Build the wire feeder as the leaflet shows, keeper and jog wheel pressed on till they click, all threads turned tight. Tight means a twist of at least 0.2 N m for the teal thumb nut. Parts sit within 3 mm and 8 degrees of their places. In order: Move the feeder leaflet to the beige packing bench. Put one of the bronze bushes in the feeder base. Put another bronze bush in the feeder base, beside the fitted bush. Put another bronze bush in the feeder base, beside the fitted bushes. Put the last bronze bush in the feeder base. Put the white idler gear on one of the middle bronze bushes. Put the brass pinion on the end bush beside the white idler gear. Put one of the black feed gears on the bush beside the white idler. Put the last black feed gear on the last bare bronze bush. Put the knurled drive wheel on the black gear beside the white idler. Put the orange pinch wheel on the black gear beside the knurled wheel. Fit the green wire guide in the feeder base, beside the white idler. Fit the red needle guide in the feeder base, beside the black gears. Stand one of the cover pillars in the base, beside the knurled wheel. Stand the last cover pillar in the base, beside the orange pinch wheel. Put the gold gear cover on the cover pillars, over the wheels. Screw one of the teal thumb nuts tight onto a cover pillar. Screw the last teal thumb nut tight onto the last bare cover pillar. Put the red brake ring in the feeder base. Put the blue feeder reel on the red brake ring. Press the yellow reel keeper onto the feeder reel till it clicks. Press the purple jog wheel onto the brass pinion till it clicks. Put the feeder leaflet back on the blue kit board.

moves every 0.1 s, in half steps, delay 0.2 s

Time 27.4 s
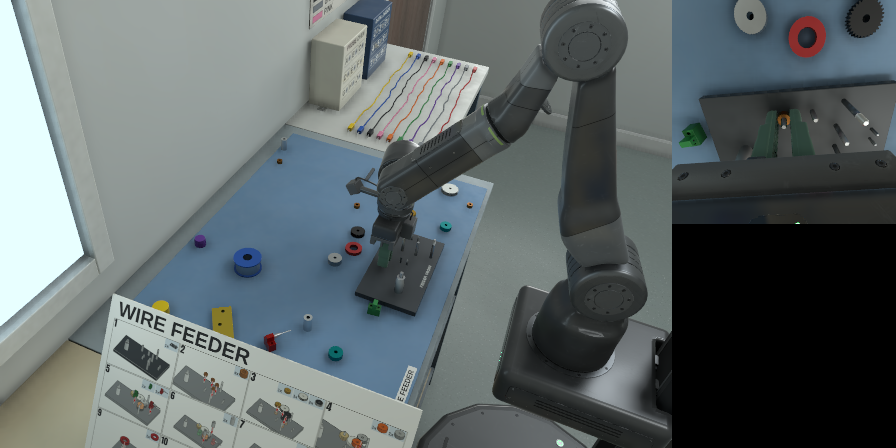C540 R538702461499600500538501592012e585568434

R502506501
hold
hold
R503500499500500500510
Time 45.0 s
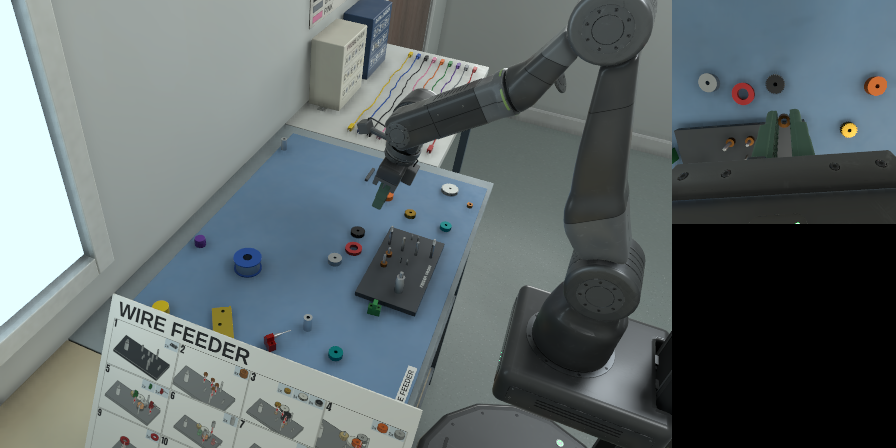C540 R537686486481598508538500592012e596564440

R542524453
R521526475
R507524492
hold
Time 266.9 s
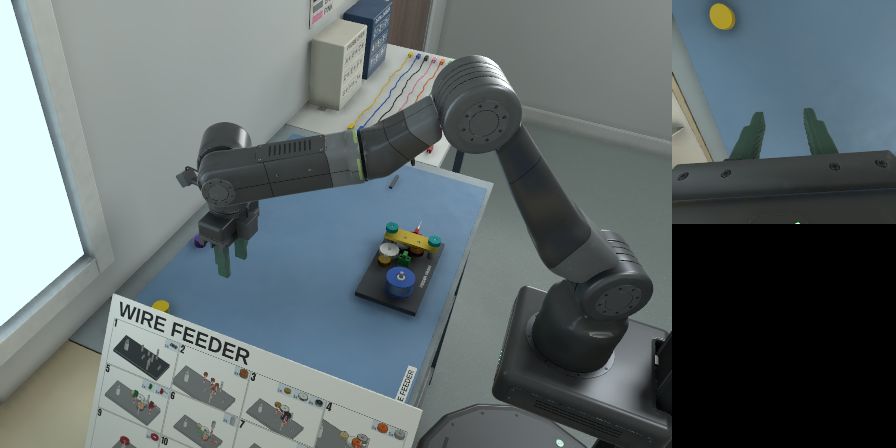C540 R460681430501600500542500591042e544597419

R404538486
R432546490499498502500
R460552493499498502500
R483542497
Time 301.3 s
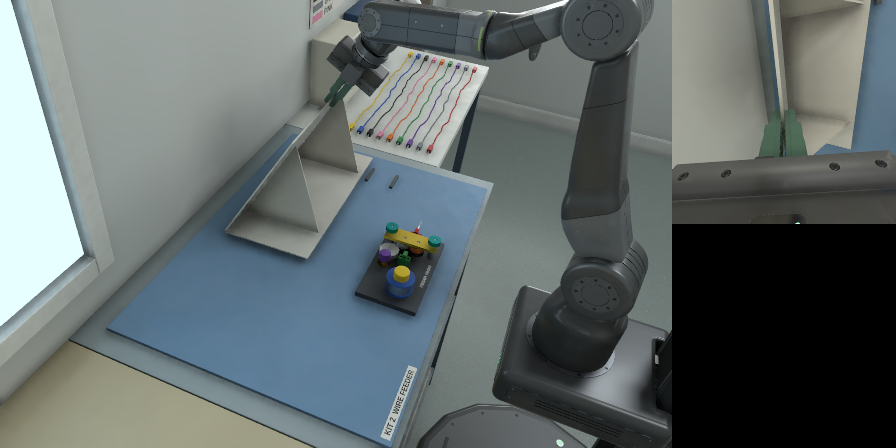C540 R506644517453587518581550468002e597565444

R504508498
R503506499
R501506498
R501504498
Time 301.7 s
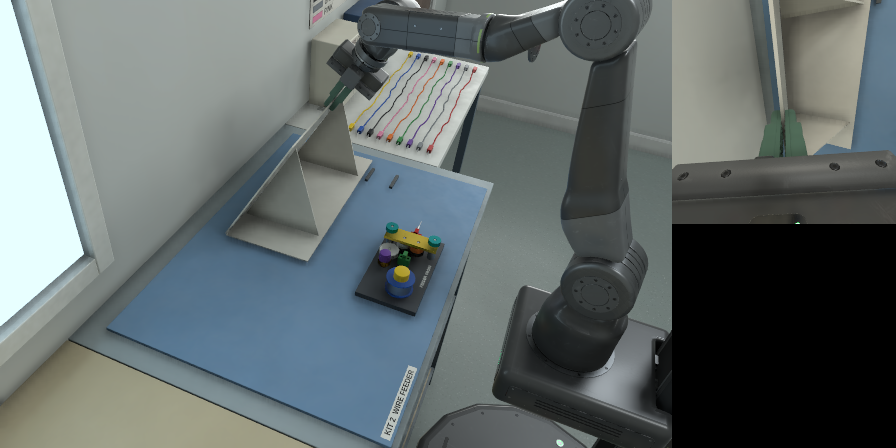C540 R506646517453587518581550468002e596565445

hold
hold
R501498498
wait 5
R501498498500500500538
hold
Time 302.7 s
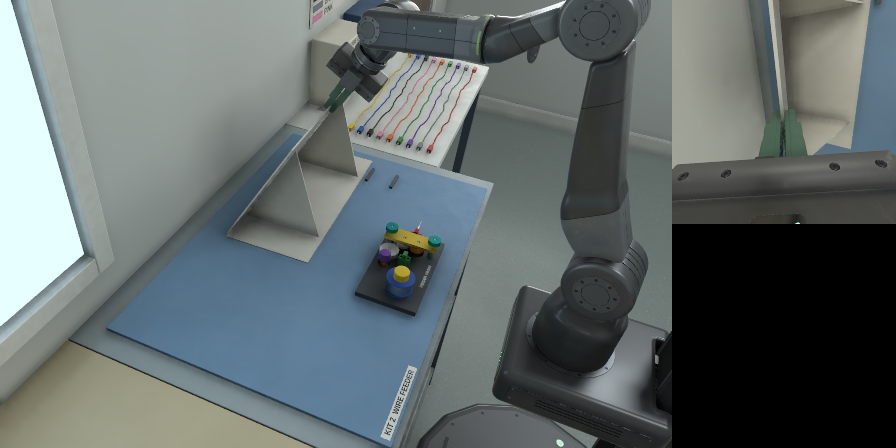C540 R506647517453587518581550468002e596565445

hold
hold
hold
hold
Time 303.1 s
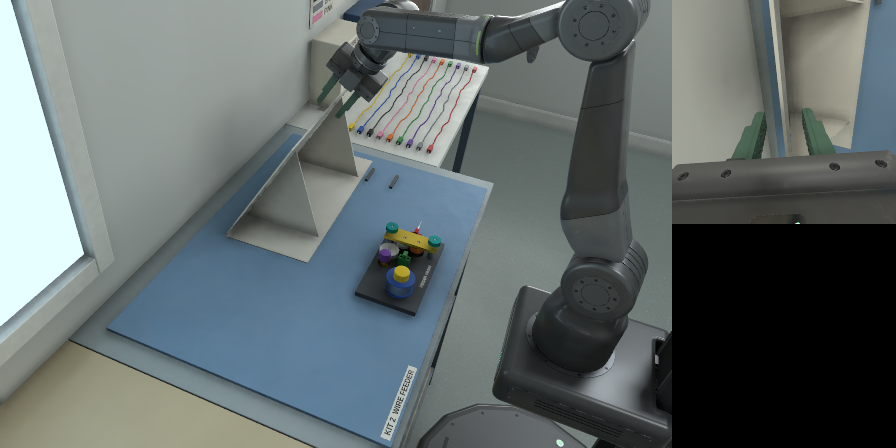C540 R506647517454587518581550468040e596565445

R504496498
R507488495
R513478494
R518468492
R521464492
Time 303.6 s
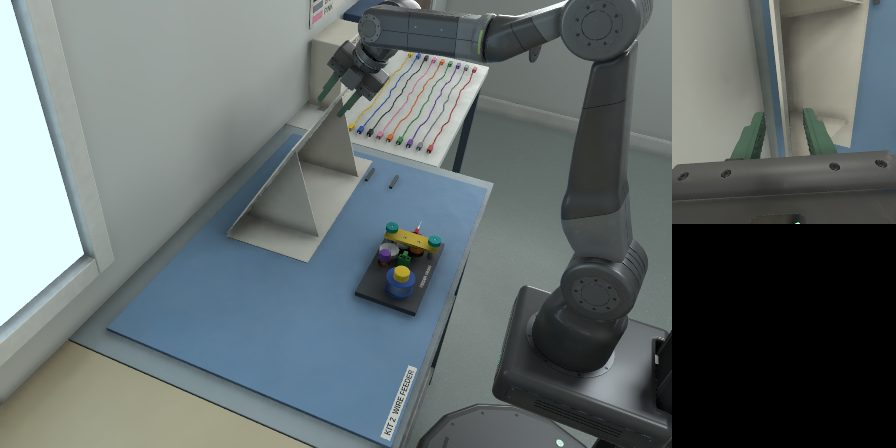C540 R507645517453587518581550468040e597565444

R522462490
R517470491
hold
R503496499
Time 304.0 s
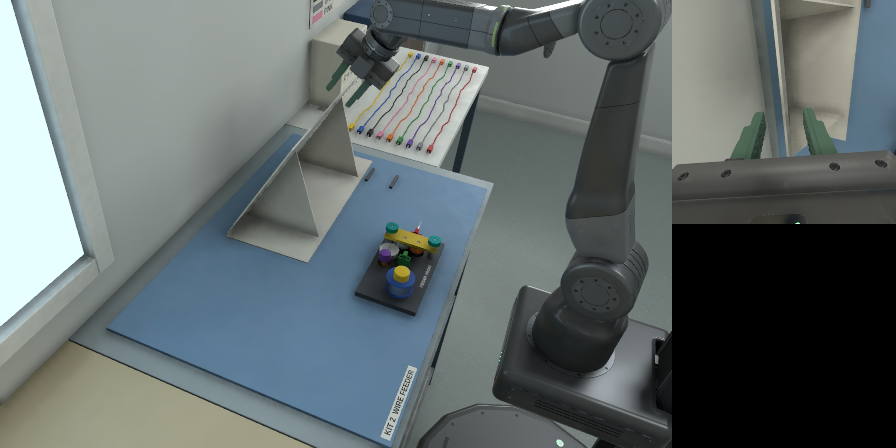C540 R511637515453587518581550468040e602563441

hold
hold
R510504487
R522510474499496497500
R540518452497492494500
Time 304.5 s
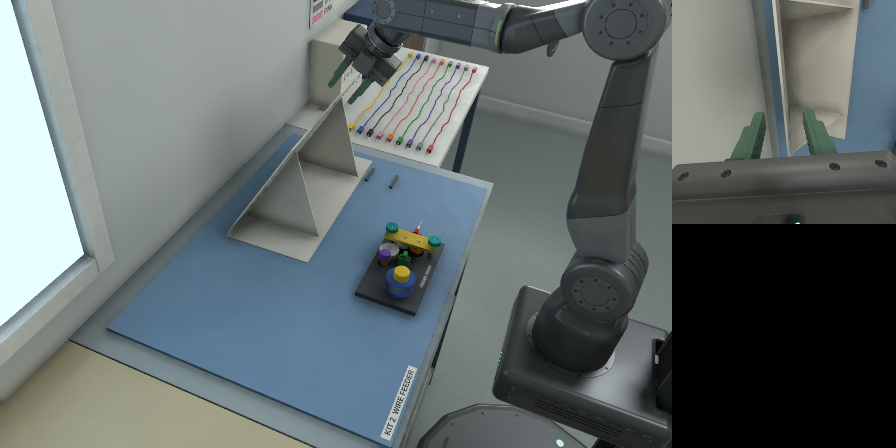C540 R511637515454587518581550468040e603563440

R555528433495488488539
R568536419496484484500
R575540412495480481500
R579540409493478477500
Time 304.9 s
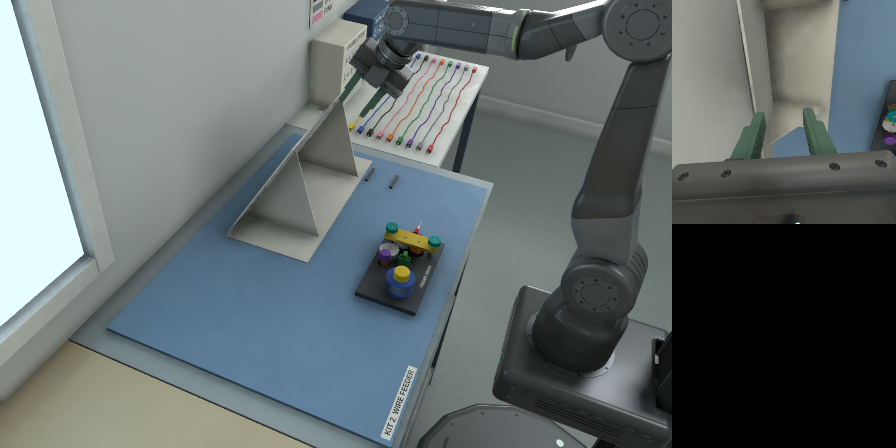C540 R519641506457589514585545472040e608561436

R579542409495476474500
R577544413495476474500
R577544413496476475500
R577544413497476473500
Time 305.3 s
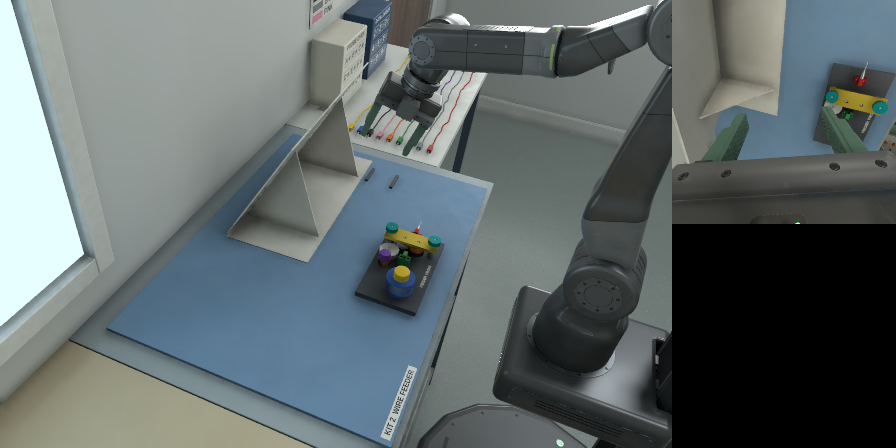C540 R535650487470595505594530485079e618559429

R575546414499478474500
R571548421499480478500
R564546431498482483500
R549542443501488487500
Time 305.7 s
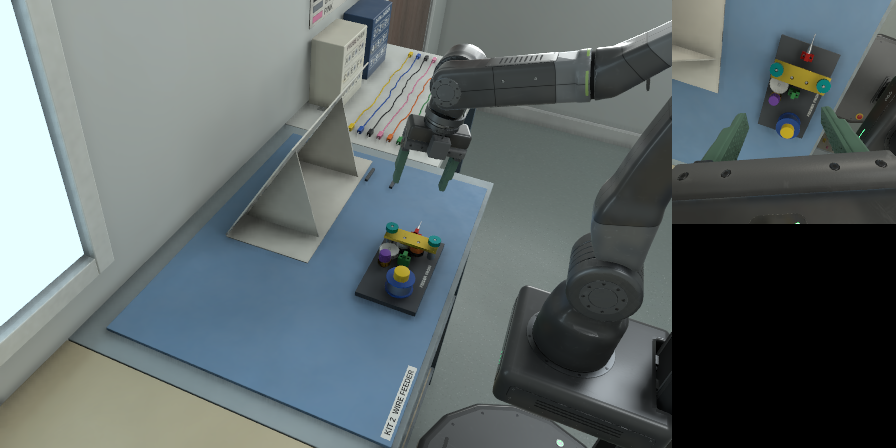C540 R552660468488599500599512502079e627559424

R536538458501492491500
R521530475499496495500
R510524487499498497500
R502514497
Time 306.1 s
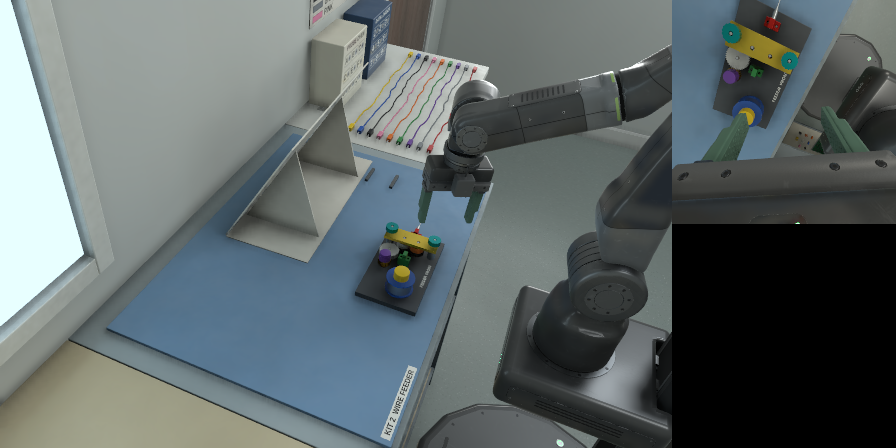C540 R563669456498600500599502512079e633559423

hold
hold
hold
hold
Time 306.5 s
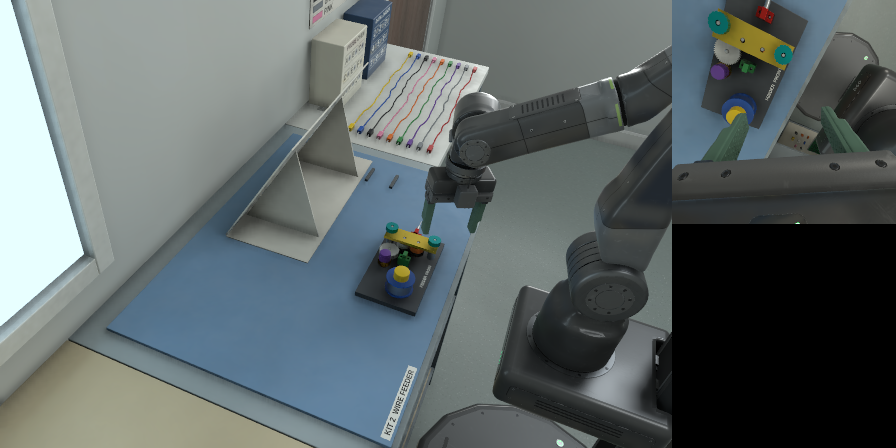C540 R564673455500600500599500513079e632559423

hold
R499500502
hold
hold
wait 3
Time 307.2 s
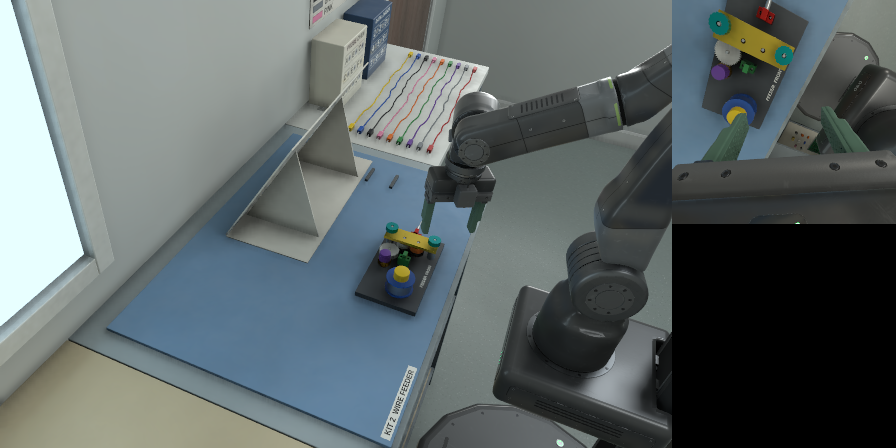C540 R564673455500600500599500513079e631559423

hold
hold
hold
hold
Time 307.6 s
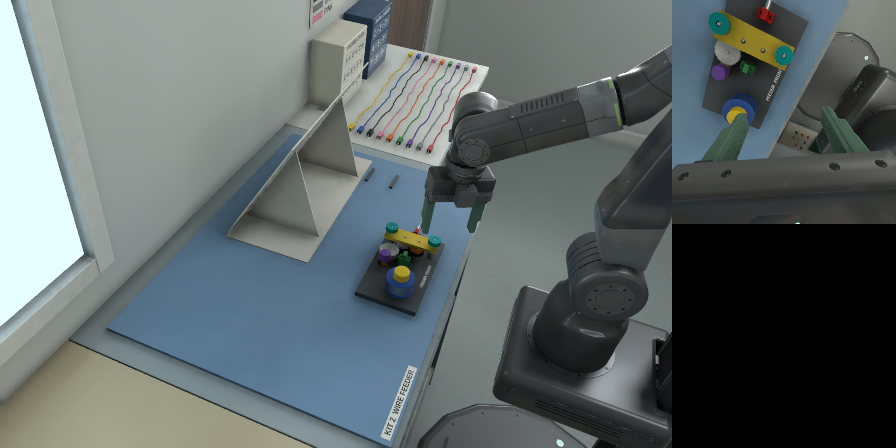C540 R564673455500600500599500513079e631559423

hold
hold
hold
hold
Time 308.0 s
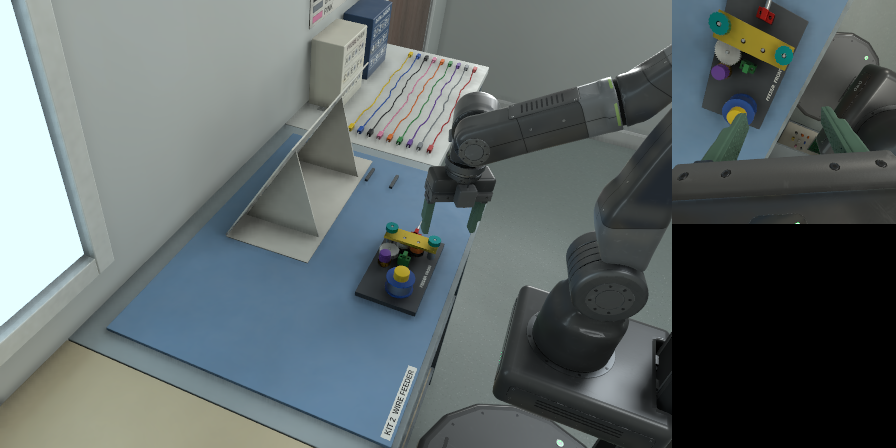C540 R564673455500600500599500513079e631559423

done
